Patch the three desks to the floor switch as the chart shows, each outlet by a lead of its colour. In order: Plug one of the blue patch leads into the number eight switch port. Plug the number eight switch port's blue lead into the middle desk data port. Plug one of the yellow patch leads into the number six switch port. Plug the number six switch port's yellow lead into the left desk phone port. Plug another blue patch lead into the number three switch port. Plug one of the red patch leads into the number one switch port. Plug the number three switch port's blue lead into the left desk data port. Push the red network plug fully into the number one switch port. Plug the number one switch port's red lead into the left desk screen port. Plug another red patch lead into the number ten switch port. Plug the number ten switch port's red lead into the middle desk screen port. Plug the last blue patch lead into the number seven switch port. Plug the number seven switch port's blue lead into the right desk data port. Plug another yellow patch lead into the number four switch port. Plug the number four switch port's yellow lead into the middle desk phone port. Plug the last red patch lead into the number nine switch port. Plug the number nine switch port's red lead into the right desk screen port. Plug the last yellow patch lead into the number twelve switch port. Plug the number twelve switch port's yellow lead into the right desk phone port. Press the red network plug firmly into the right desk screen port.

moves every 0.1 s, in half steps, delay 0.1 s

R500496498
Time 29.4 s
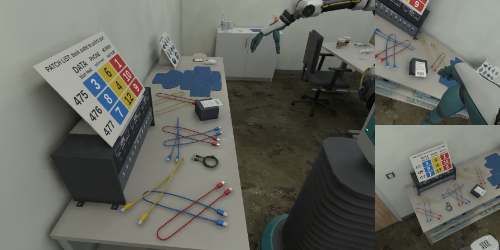C535 R592574508500600500403500524096t515488623i521606624m504606625r487607622l472604602e693521479

Rm500498500
Ri498500500m500481499r500489501l500498501
R502496496i496500500m500456485r500458494l502476507
Ri495500500m502445462r502437467l506446496
Rm502460456r503450448l507439468
Ri498500500l505462455
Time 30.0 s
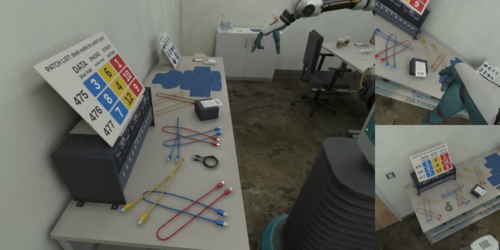C535 R592574508500600500403500524076t515488623i517605624m505552599r488550602l476562605e692521479

Rl501489465
Rm500499494l500500486
Rm500500495r500501495l501500495
R502492498l501501497
R504478498l500501497e505486506
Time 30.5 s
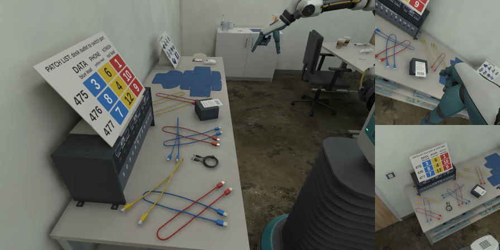C535 R592574508500600500403500524072t515488623i515605624m506544575r490540568l479538562e693521479

R504460498500500502500l500501499e509468505
R508440495e510454501
R511432493502500504500e514454497
R511434493e516458499
R510438495500500504500e516460503
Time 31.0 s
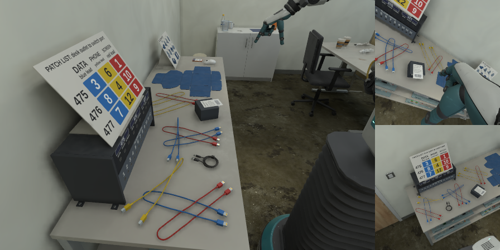C535 R594561508498600501403498524072t515488623i515606624m506544574r490541566l479539560e694512477

R510442497e514460505
R508444497500500502500e514460505
R508446495502500502500e514460503
R505452493502500502500e513462507
R503466494e511470513
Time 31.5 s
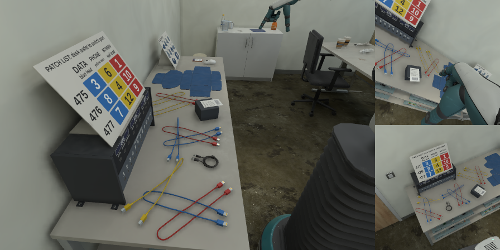C535 R596547508496600501403495524072t515488623i515606624m506544574r490541566l479539560e698501476

hold
hold
hold
hold
hold
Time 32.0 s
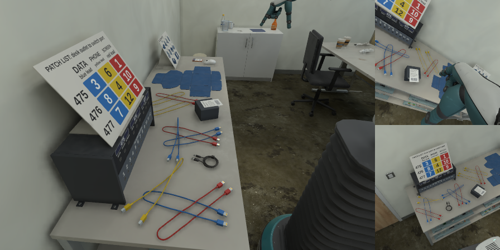C535 R597545508495600501403495524072t515488623i515606624m506544574r490541566l479539560e699496477

hold
R500496498500500502500
R498500502498500502500
R497506506496500502500
R493512511496502502500
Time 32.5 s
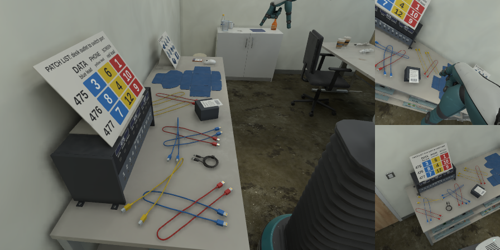C535 R596545508494600500403494524072t515488623i515606624m506544574r490541566l479539560e699497478

R491518513494502503500
R490524517492502503500
R490528521490504505500
R488534523489504507500
R486542523487504507500
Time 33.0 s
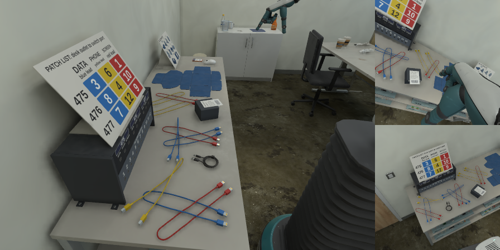C535 R594552513491599494404493527072t515488623i515606624m506544574r490541566l479539560e699502486

R484548526485504507500
R482554526483506510500
R482560526483506510500
R482566524481508510500
R482568522481508510500
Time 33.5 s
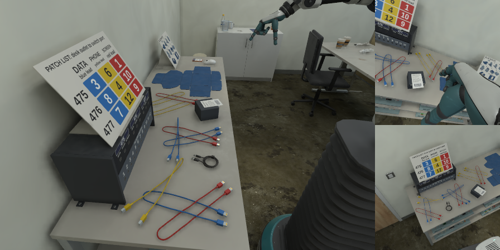C535 R590566519483596479406490532072t515488623i515606624m506544574r490541566l479539560e699517500

R482574518479508510500
R481578514479508510500
R483580510477510510500
R482582506477510510500
R484584501477510510500
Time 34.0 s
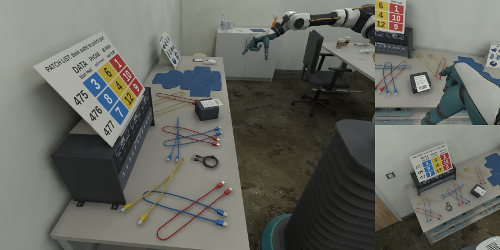C535 R585586523472588462410490542072t515488623i515606624m506544574r490541566l479539560e699540512

R486582497477512510500e508624521
R487580491477512510500e509632513
R487578487477512510500e506620501
R489576485479512510500e504604496
R490572481479512510500e503596492
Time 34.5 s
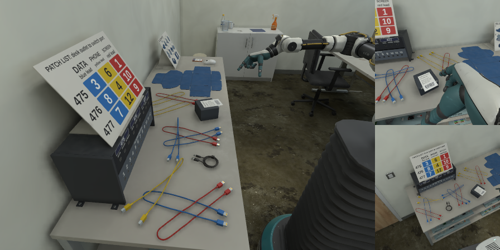C535 R581608522460576448415492553072t515488623i515606624m506544574r490541566l479539560e700568516

R492566479481510508500
R494562476481510508500
R494554476483510508500
R496548476482508506500
R496542478484508505500
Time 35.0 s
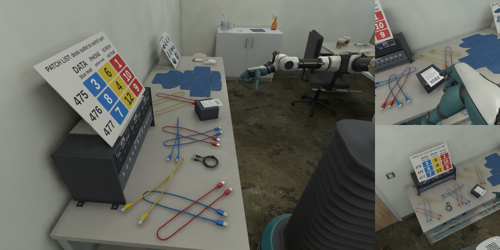C535 R578624517450563440421496561072t515488623i515606624m506544574r490541566l479539560e701591512

R496534480488508505500
R498528482490506503500
R499522484492504503500
R499516488494504503500
R499508490496502500500
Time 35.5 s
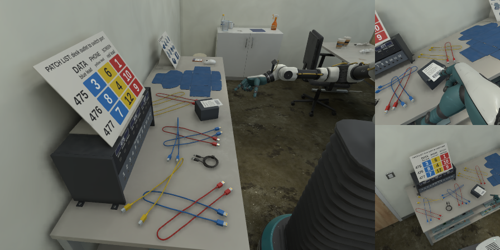C535 R578632513445555437424499565072t515488623i515606624m506544574r490541566l479539560e702603507

R499502494
hold
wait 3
R500496496
R499494494
R499492494
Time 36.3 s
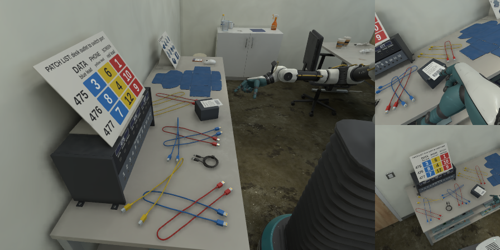C535 R577633512445554436425500566072t515488623i515606624m506544574r490541566l479539560e702605506

hold
hold
hold
B502500502
B508502510
B516505522
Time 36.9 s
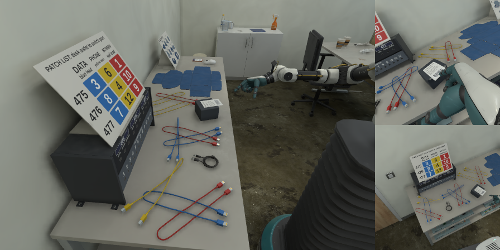C535 R577632511445554436424500565072t515488623i515606624m506544574r490541566l479539560e701605506

B525508534
B533510544
B540512553
B544513559
B546514563
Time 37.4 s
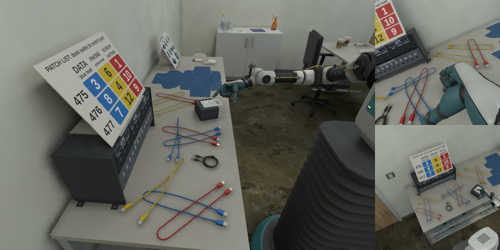C535 R541632492456554428415500553072t515488623i515606624m506544574r490541566l479539560e670606506

B547515563
B546515562
B544514559
B538512553
B532510543
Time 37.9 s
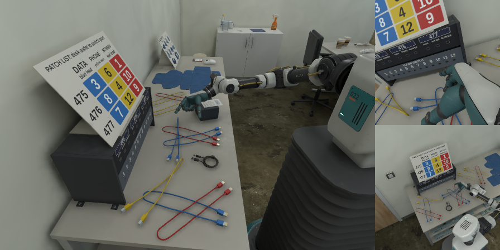C535 R496633455473554420405501532072t515488623i515606624m506544574r490541566l479539560e618605498

B525507533
B516504521
B506502510
hold
hold
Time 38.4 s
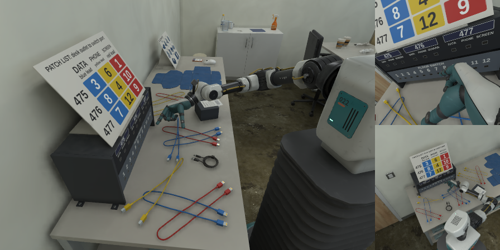C535 R481633437481554418403501523072t515488623i515606624m506544574r490541566l479539560e594604491

hold
hold
hold
hold
hold
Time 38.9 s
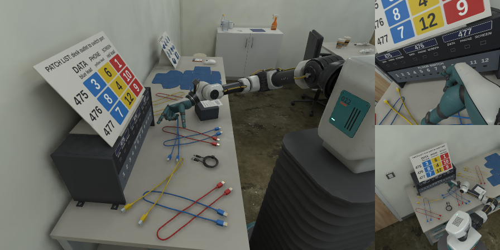C535 R481632438480554418403500524072t515488623i515606624m506544574r490541566l479539560e594605490

hold
E499501
E484507
E455519
E420533
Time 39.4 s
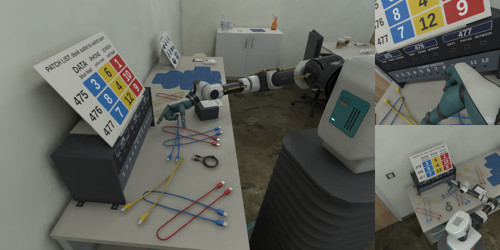C535 R482632438480554418403500524072t515488623i515606624m506544574r490541566l479539560e594605490

E393544
E382549
E390546
E417535
E451521
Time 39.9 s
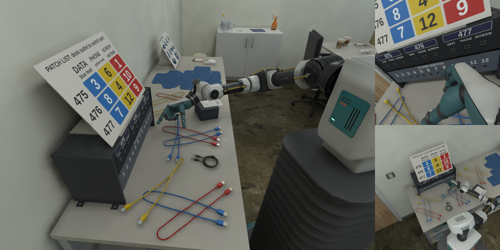C535 R482632438480554418403500524072t515488623i515606624m506544574r490541566l479539560e594605490

hold
hold
hold
hold
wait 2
R501510496508500498500t500509502i500492502
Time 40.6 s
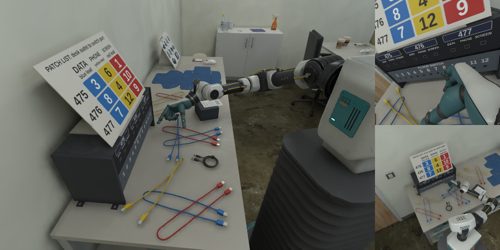C535 R482632438480554418403500524072t515488623i515606624m506544574r490541566l479539560e594605490

R503524495516500497500t500512501i500489501
R502540493522500495500t500513501i500487501
R504554492527500493500t500511500i500489500
R503568491531502492500t500511500i500488500
R503574491530502495500t500511500i500488500
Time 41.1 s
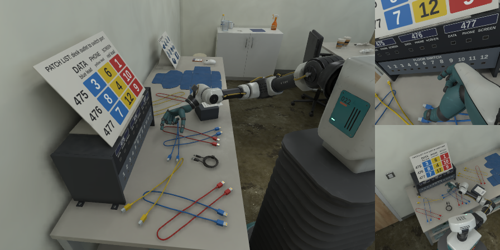C535 R482641438483565426403501524049t515502625i515590625m506544574r490541566l479539560e594614484

R504566492520500496500t500511500i500488500
R503556495511500496500t500510500i500488500
R501540497t500509500i500488500
R502526499t500509500i500495500
R502510499t500505500i500498500
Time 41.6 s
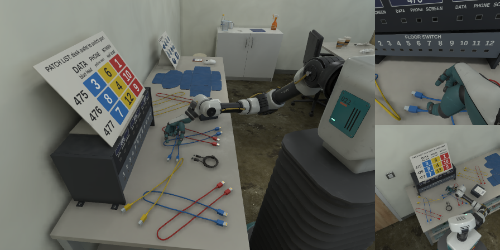C535 R482658437485577438403501524024t515519625i516571626m506543574r490541566l479539560e594628472

Rt501509498i501488497m500500499r500500499l500500499
Rt500504500i499497500m501500500
Rt501514497i501487497m500500499r500500499l500500499
Rt499499501i499504501m500500501r500500501l500500501
R494500489498500494500t500502500i500497500m500501500r499500500l501500500
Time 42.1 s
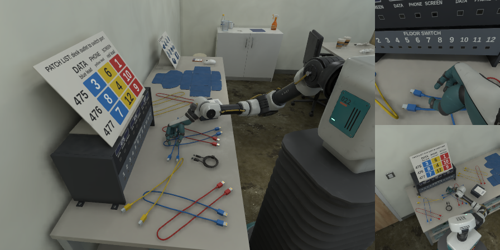C535 R483659437485577438403501524008t516530624i516562625m506543573r490540565l479539559e594628471

R483506472494502481500t499500501i499501501m500500501r500500501l500500501
R474510458492502469500t500503499r500500499l500500499
R471512455491502465500t500510497i501492497m500500498r500500497l500500498
R475512460491502465500t500502500i500499500m499500500r500499500l501500500
R479514469491502465500t501506499i501495499m500500498r500500499l500500499
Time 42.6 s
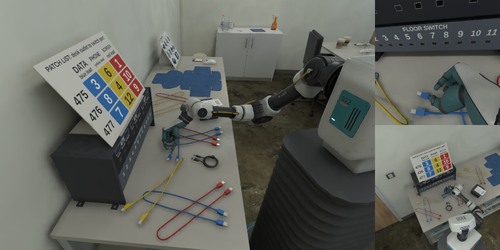C535 R478662430498575434405519525002t515535623i516559624m506543574r490540565l479539559e584632460

R488516476494500475500t501509497i501491497m500500497r500500497l500500498
R496518489499500490500t500499500i500501500m500500501r500500501l500500501
R505514496501500497500t499493502i499507502
R510508497500500494500t498492503r500500502
R515506495497500490500t496493503r500500501
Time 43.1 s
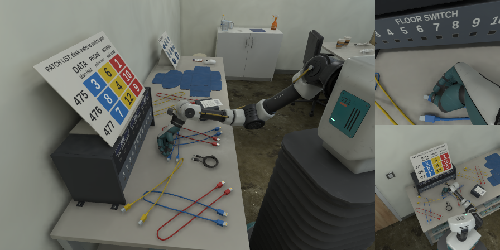C535 R476666425510571430410536524000t518538622i516557624m506543573r490540565l479539559e574632451

R517504494t495494502
R517502494501500504500t495497501
R517500494504500513500t496499500
R518500496507500523500t496502499
R518502496509500529500t498503499
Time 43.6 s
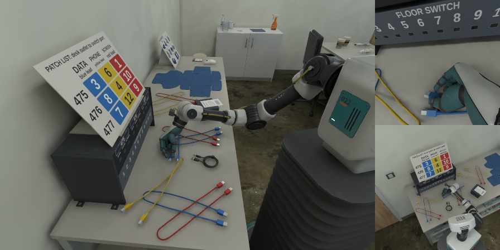C535 R479667424511571430410537524008t514528626i516560625m506544574r490540566l479539560e577633452

R517502494508500533500t501505499i500498501
R517504494509500535500
R515504495507500527500t502503499i499501500
R509504495504500513500t502509498i500496498m500500499r500501499l500500499
Rt502514496i501489496m500500497r500500497l501500497
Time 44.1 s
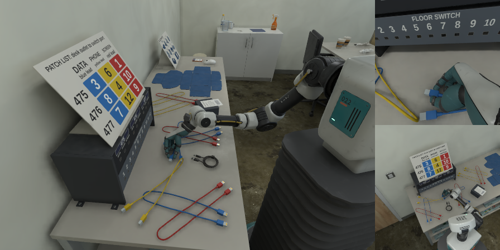C535 R481667424491576435404511526004t514532625i516559626m506544574r490540566l479539560e590637455

Rt502518494i503484494
R504502499500500500500m500500497r500500497l501501497
Rm500500497r500500497l501500497
Rm500500497r500500497l500500498
Rt502517494m500500497r500500497l500500498
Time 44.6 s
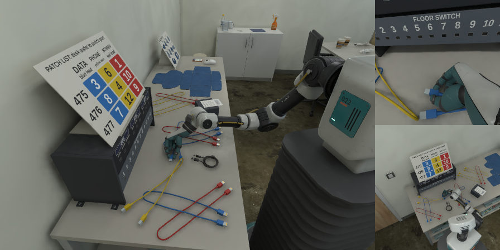C535 R481667424490576436404509526001t514535624i517558625m506544570r490540562l479539556e591638455

R503494497
R503486497m500500497r500501497l500501498
R502468499t502515495i501487495m500500497l500501498
R500452500t502510497i500492497
R491440505500514500500t502508498i500494498m500501498r499501499l500501499
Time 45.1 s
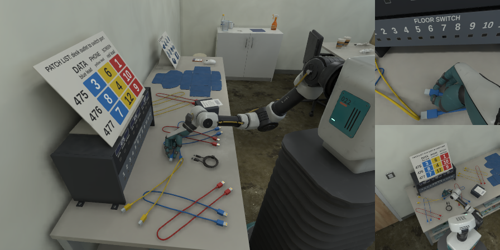C535 R482665424490576436404509526001t514535624i517558625m506544566r490541558l479540552e591637455

R482440510500528500500
R478450511500536500500r500502499
R478460511500538500500
R479470513502538499500t502509498i501492498
R481476514503538501500t502511497i501491497
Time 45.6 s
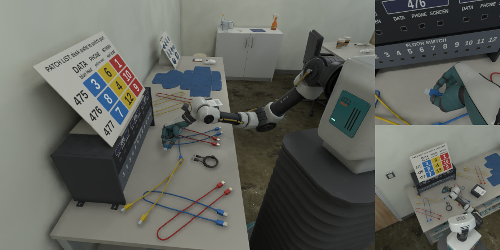C535 R477653427476576440412510547002t514535624i516559625m506545564r490542556l478541552e588638453

R483478514503538501500t502509497i501492497m500500499
R485480513500538500500t501510497i501490497
R485480513500538500500t501508497i501492497r499501499l500501499
R487482513503538501500t501508498i501493498
R489484512504538501500
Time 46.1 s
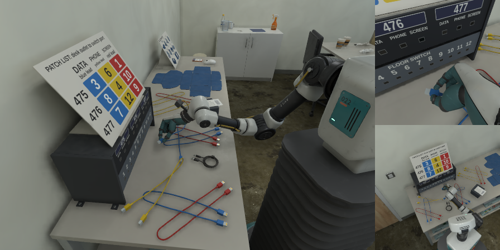C535 R471648431457576452433509574002t514535624i516559625m506545563r490543556l478541551e584640442

R493486511504538499500t501510497i501491497
R494486508503538501500t502508498i501493498r500500501l501499501
R498488507503538501500i501492497
R502492506504538501500i501493498
R501494504505538503500t501508498
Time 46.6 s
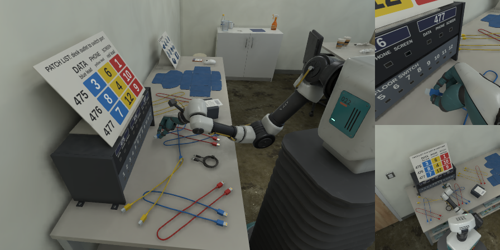C535 R469645435443577471462507592002t514535624i516560625m506545563r490543556l478541551e579641429

R503498501505538503500m500500501
R501498502505538503500i501492498
R496502501507538502500
R487506500507536502500
R475514500504526501500
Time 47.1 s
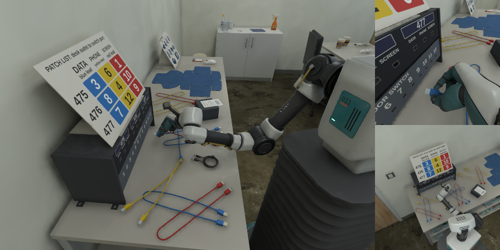C535 R468645437436577495494502600002t514535624i516560626m506545564r490543557l478541552e574639417

R465518501503516501500
R465516501
R473510500
R488502502
hold
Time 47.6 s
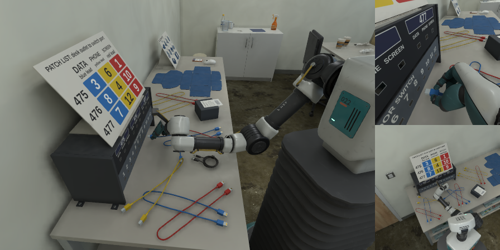C535 R460649438436576505508500600002t514535624i516560626m506545564r490543557l478541552e566634414

hold
hold
R501496497
R497494497
R489492497498504501500
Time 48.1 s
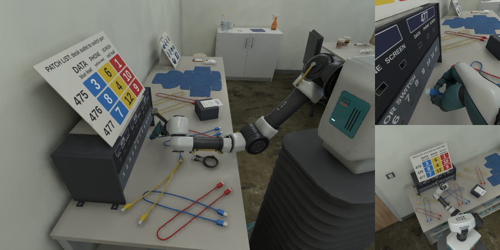C535 R459650438436576505508500600002t514535624i516560626m506545564r490543557l478541552e566633414

R485490499499508503500
R487494500499508503500
R491496499499506503500
R493496498
R493494498
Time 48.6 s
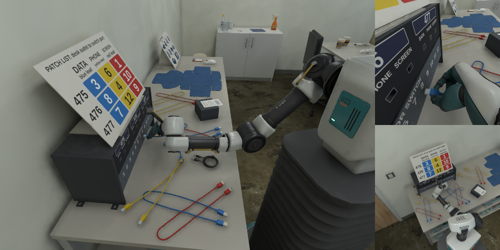C535 R456649438435575507513501599002t514535624i516560626m506545564r490543557l478541552e562630413

R494496500
R496498499
Rt503509497i502490496
R497496497t503510497i502488496m500500499r500500499
Rt503512496i502486495
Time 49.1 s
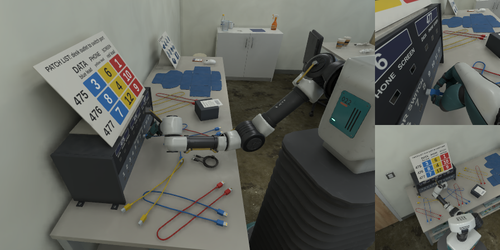C535 R454649438435575507513501599001t513536624i516560625m506545564r490543557l478541552e561629412

Rt503513496i502485495l500501499
R499496498500502500500t504518493i503480492
R499496496500506500500t506527488i506471486
R498496492501508502500t506528487
R496496493i506470485
R492496496500502500500t507527488
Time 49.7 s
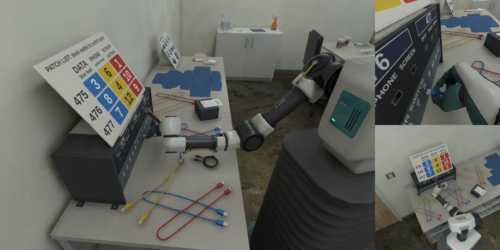C535 R454649438435575510516501599000t512538623i516560625m506545563r490543556l478542551e560628412

R490496495500504500500i506470486
R487498494500506500500
R485498492500506500500
R482498495500506500500
R479500494499504503500
